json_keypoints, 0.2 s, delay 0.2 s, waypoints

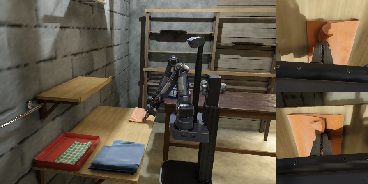R 410 -191 26, 56 0 -83, -83 1 -56, 3. L 395 39 25, 56 -1 -83, 83 -1 56, 2. Base. Camera 172 1816 770, 15 -95 -27, -99 -17 2
{"right": {"points": [342.9, -191.2, 125.4, 419.3, -191.5, 32.2, 400.3, -191.3, 19.4]}, "left": {"points": [327.7, 39.8, 124.8, 404.2, 38.7, 31.6, 385.7, 38.9, 19.1]}, "base": [0.0, 0.0, 0.000]}

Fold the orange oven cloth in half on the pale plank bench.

{"right": {"points": [342.6, -191.6, 126.2, 425.1, -192.0, 36.9, 392.7, -191.6, 15.4]}, "left": {"points": [327.2, 39.8, 125.3, 410.0, 38.9, 36.3, 378.1, 39.1, 15.0]}, "base": [0.0, -0.4, 0.000]}
